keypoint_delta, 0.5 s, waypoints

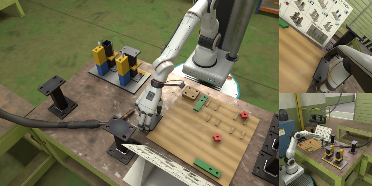R 18 958 643, 0 100 -1, -56 -1 -83, 111, tips 21 0 177, 33 132 178, 10 132 177, -14 59 87, -31 56 80. Base. Camera 981, -4 76 65, 100 5 0

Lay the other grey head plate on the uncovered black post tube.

R500505501503500503498500495t500500500i500500500m499500501r500498506l501500505 B500499500
